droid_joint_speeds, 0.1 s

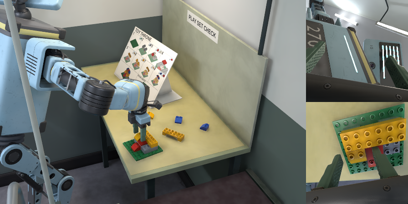R joints 91 106 -95 126 -101 66 40, 260 -501 49, -1 0 -100, -31 -95 0, 54. L joints -2 15 -2 133 135 -73 -134, 233 109 240, -4 -82 57, 63 42 65, 110. Torso joints 435. Base. Camera -590 -1353 987, 62 57 -54, 67 -74 0

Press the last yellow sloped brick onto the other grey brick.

[0.33, 0.08, -0.01, 0.08, 0.12, 0.31, -0.22, 0.51, 0.00, 0.00, 0.00, -0.01, 0.00, 0.00, 0.00, 0.00, 0.001, 0.000, 0.000, 0.00]
